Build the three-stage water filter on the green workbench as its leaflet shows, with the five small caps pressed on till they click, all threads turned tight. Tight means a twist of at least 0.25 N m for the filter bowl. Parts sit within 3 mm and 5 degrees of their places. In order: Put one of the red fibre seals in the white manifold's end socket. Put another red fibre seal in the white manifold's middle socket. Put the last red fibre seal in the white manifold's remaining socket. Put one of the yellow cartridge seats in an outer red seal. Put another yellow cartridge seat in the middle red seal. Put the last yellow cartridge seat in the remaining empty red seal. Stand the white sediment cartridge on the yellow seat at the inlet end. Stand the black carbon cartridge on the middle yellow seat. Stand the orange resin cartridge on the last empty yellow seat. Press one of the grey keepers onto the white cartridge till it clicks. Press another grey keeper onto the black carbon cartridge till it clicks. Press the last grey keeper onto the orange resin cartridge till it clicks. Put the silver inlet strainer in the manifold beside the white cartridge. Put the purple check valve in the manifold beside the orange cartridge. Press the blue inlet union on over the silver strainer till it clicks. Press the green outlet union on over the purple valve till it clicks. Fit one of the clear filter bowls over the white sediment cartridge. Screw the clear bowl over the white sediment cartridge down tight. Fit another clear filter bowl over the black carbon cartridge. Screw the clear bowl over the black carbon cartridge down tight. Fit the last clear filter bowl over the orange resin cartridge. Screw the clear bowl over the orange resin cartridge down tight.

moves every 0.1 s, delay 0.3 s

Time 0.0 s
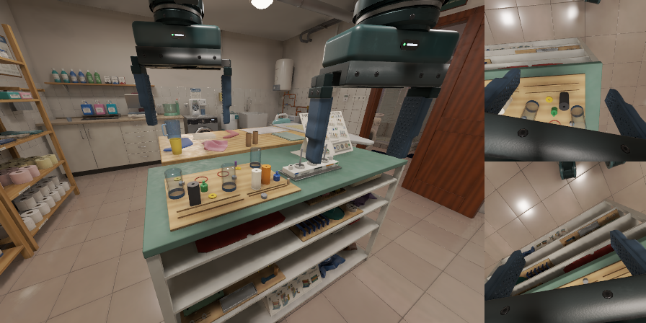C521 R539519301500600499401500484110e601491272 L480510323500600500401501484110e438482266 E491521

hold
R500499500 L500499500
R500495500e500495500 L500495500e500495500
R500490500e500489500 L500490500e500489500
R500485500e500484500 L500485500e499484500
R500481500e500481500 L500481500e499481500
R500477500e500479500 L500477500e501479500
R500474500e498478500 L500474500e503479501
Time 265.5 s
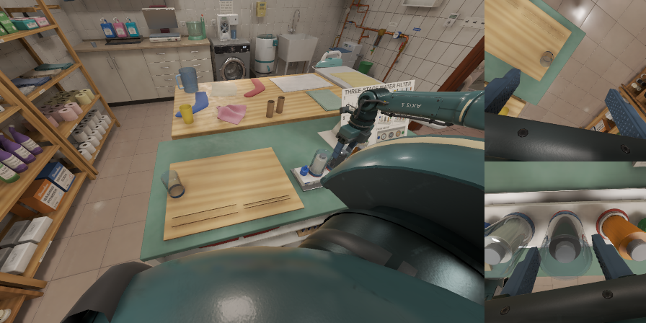C546 R600610368500600500580500560067e616532300 L441502307500600501418500443110e428474238 E466546

R500500500500445500500
R500500501500445501500
R500500500500445500500
R499500500501445500500
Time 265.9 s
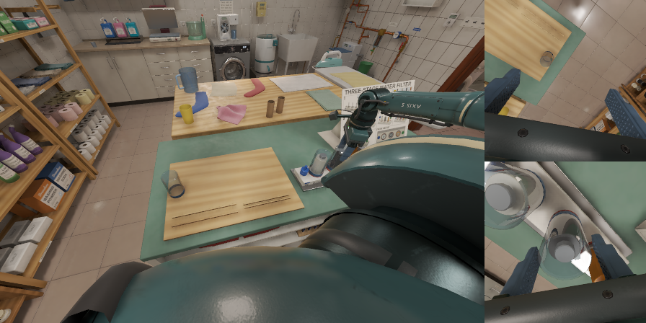C546 R600611368500600499521501598067e616532300 L441502307500600501418501443110e428474238 E466546

R500500500500445500500
R500500500500445500500
R500500500500445500500e501503498
R500499500500450500500
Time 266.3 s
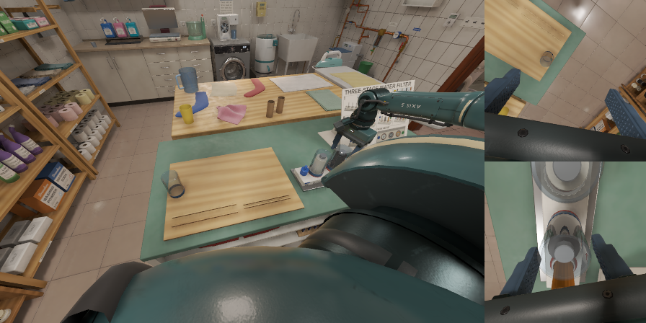C546 R600611368500600500443500582067e616532300 L441502307500600501418501443110e428474238 E466546

R500499500500470500500
R500500500500490500500
hold
R500500500500500500485
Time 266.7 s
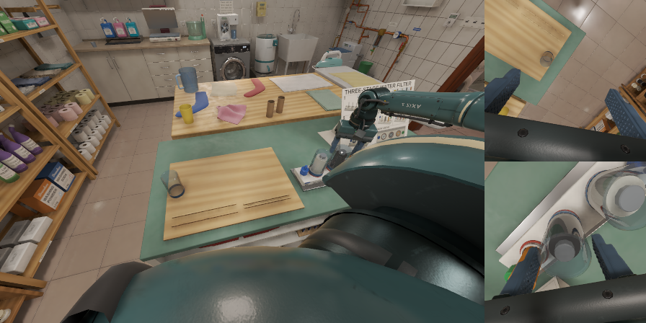C546 R600610369500600499403500522067e616533300 L441502307500600501418501443110e428474238 E466546

hold
R500500500
hold
R500500500500505500500
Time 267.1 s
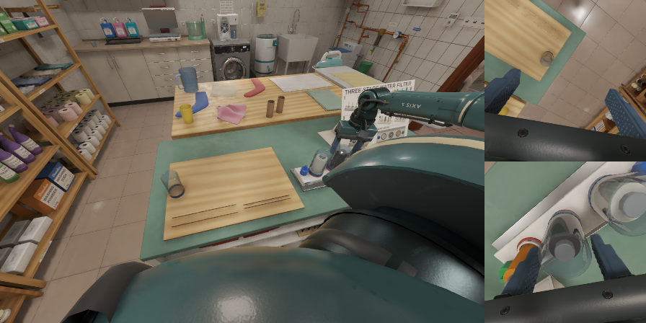C546 R600610369500600499402500519060e616533300 L441502307500600501418501443110e428474238 E466546

R500500500500525500493
R500500500500545500504
R499500500500553500500
R499500500500554500500
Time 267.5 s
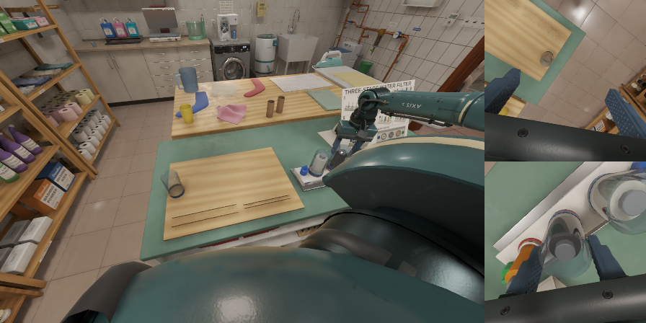C546 R600610369500600499403500526057e616533300 L441502307500600501418500443110e428474238 E466546

R499500500500555500500e500502501
R499500500499555500500
R499500500499555500500
R499500500499555500500
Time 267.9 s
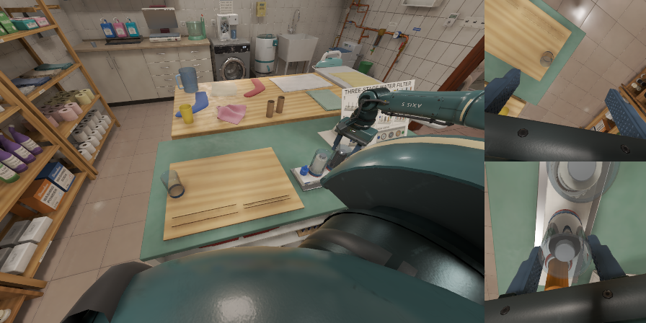C546 R600610368500600500449500586057e616532300 L441502307500600501418500443110e428474238 E466546

R499500501499555501500
R499500501499555501500e500502501
R499500501499555501500
R499500501499555501500
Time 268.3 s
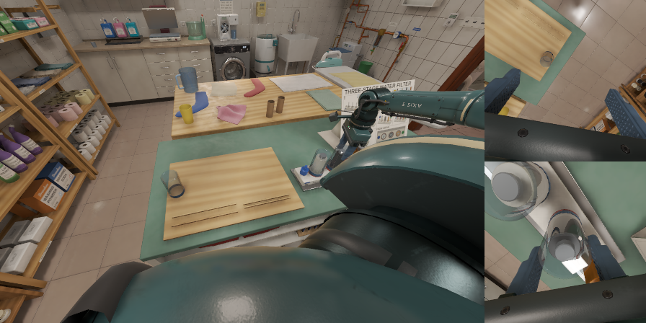C546 R600610368500600500528500596057e616532300 L441501307500600501418501443110e428474238 E466546

R499500501499555501500
R499499501499555501500
R499499502500555501500e500503501
R499499502500555501500
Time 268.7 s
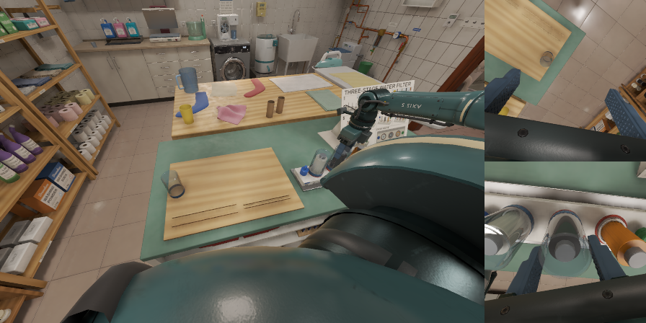C546 R600611368500600500589500545057e616532300 L441502307500600501418500443110e428474238 E466546

R500499502500555500500
R500499502500555500500
R500499501500556500500
R500499501500556500500
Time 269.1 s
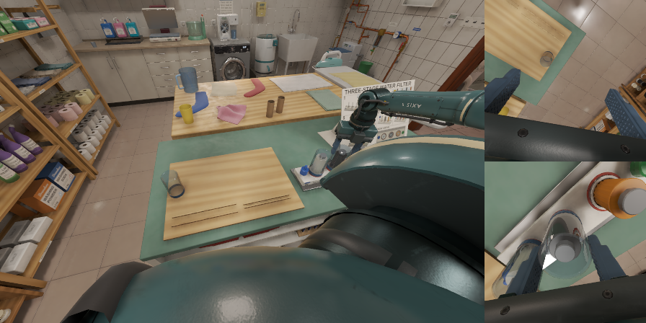C546 R600610368500600499590499457057e616531300 L441502307500600501418501443110e428474238 E466546

R500499501500555500500
R501499501500555500500e500502501
R501499501499555501500
R501499501499555501500
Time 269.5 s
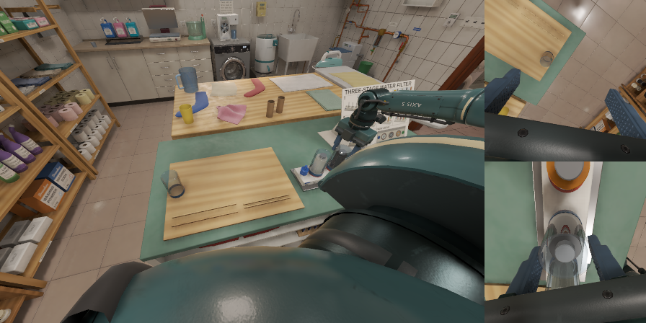C546 R600610368500600500540499408057e616531301 L441502307500600501418500443110e428474238 E466546

R501499500499555500500
R501499500499550500500
R501499500499530500500
R500499500499511500500
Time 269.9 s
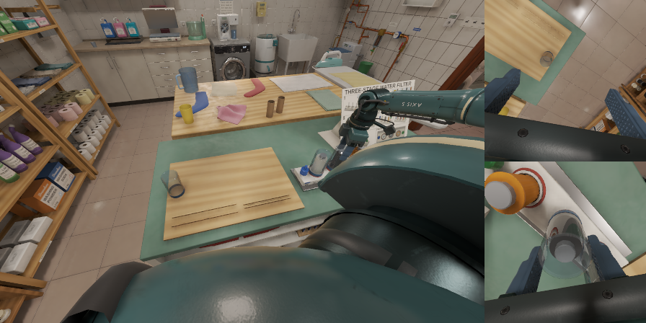C546 R600611369500600500461500408057e616531301 L441502307500600501418501443110e428474238 E466546

hold
hold
R500499500499500500510
R501499500499500500509
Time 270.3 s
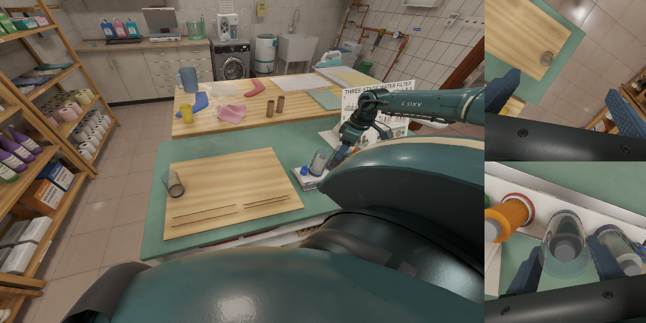C546 R600611369500600500430500429057e615530301 L441502307500600501418500443110e428474238 E466546

hold
hold
R499500500500494500500
R499500500500475500500e501504499
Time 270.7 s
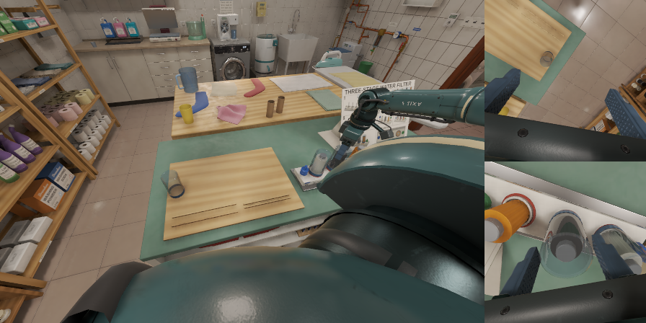C546 R600610369500600499429500429066e615530301 L441502307500600501418501443110e428474238 E466546

R500500500500456500500
R500500500500447501500
R500500499500445501500
R500500500501445500500
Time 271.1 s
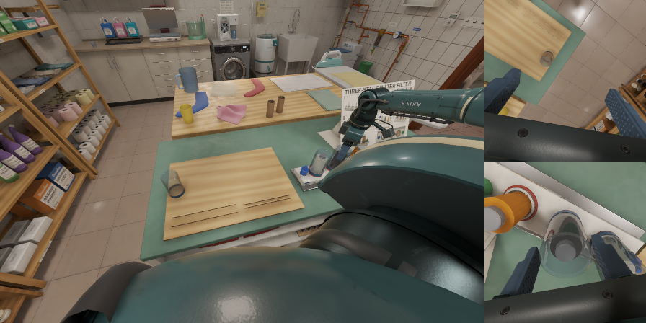C546 R600610369500600499449499414066e615531301 L441502307500600501418501443110e428474238 E466546

R500500500501445500500
R500500500501445500500e501503499
R500500500500445500500
R499500500500445500500
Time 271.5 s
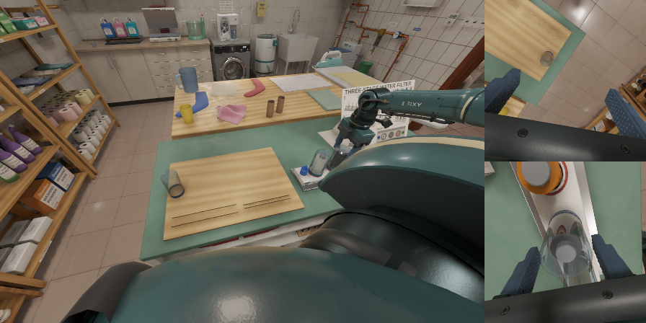C546 R600610369500600499527499404066e616531301 L441502307500600501418501443110e428474238 E466546

R500500500501445500500
R500500500501445500500
R500500500500445500500e501504499
R500500500500445500500
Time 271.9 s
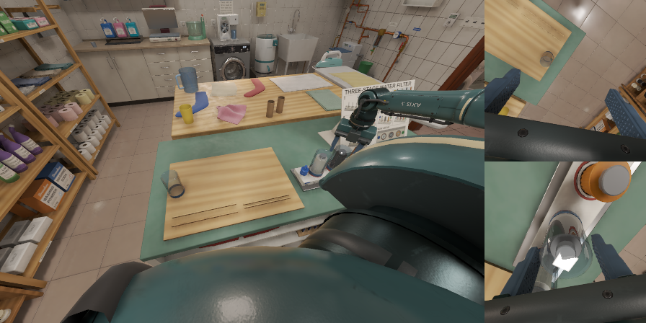C546 R600610369500600499589500454066e616531301 L441502307500600501418500443110e428474238 E466546

R500500501501445500500
R500500500501445500500
R500499500500445500500
R500500500500445500500
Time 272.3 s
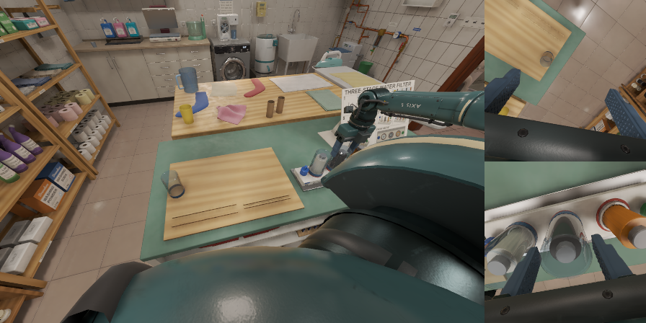C546 R600611369500600500590500543066e616532300 L441502307500600501418500443110e428474238 E466546

R500500500500445500500
R500500500500445500500e501503498
R500500500500445500500
R500500500500445500500
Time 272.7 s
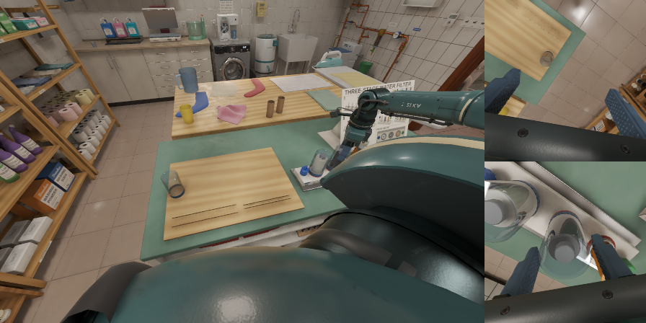C546 R600611369500600499540501592066e616532300 L441502307500600501418500443110e428474238 E466546

R500500500500446500500
R500500500501446501500
R500500500500445501500e501504499
R500500500500445500500
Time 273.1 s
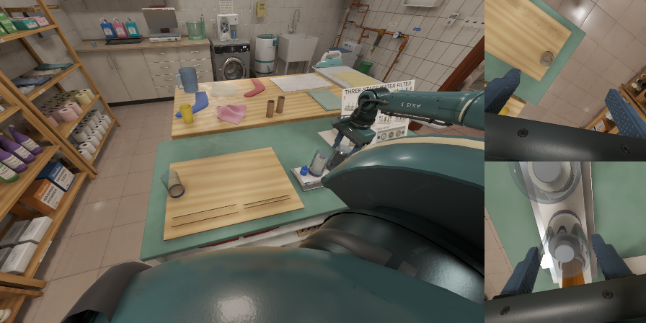C546 R600610368500600499461501592066e616532300 L441502307500600501418501443110e428474238 E466546

R500500501501450500500
R500500500500470500500
R500500499500489500500
hold
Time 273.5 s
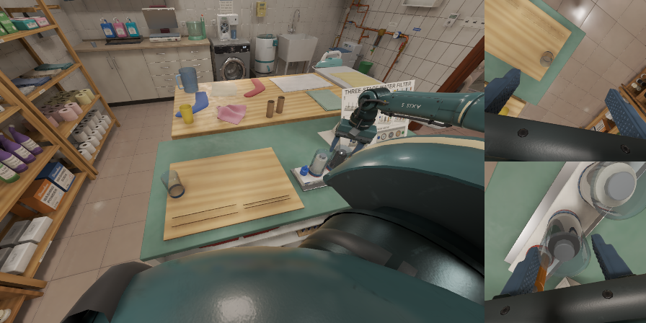C546 R600611369499600499404500528066e616533300 L441502307500600501418500443110e428474238 E466546

R500500500500501500485
R500500500500501500500
hold
hold
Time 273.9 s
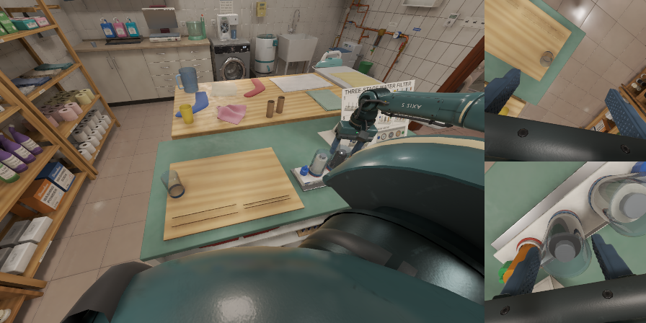C546 R600610368499600499402500519066e616533300 L441502307500600501418500443110e428474238 E466546

R500500500500505500500
R500500500500523500493
R500500500500542500504
R500500500499550500500
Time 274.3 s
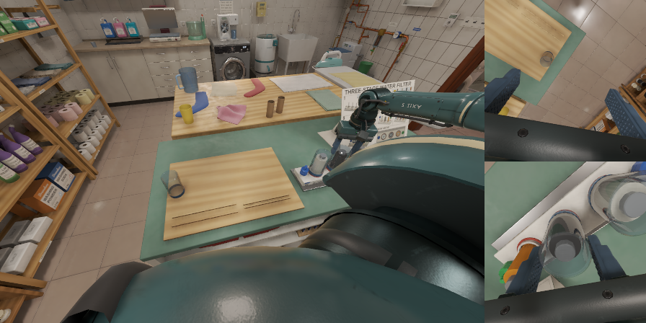C546 R600610368500600499402500520058e616533300 L441502307500600501418501443110e428474238 E466546

R499500500499552500500
R499500500499552500500e500501500
R499500500499552500500
R499500500499552500500
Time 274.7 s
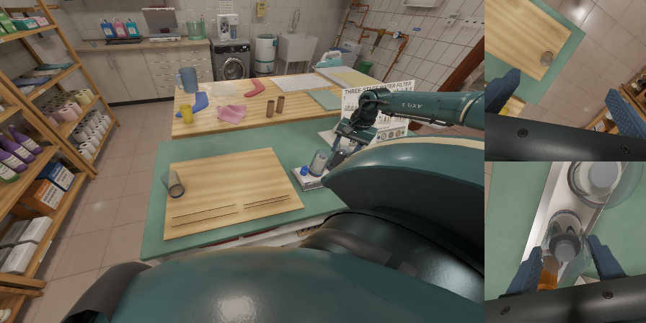C546 R600610368500600500430500572058e616532300 L441502307500600501418501443110e428474238 E466546

R499500500499552500500
R499500501499551500500
R499499501499551500500e500503501
R499499501499552501500
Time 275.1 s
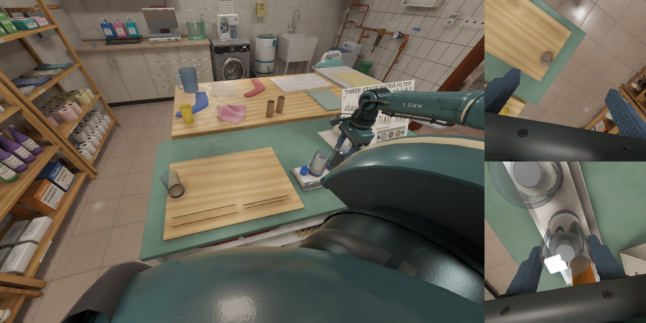C546 R600610368500600500500500600058e616532300 L441502307500600501418501443110e428474238 E466546

R499499501499552501500
R499499501499552501500
R499499501499552501500
R499499501499552501500
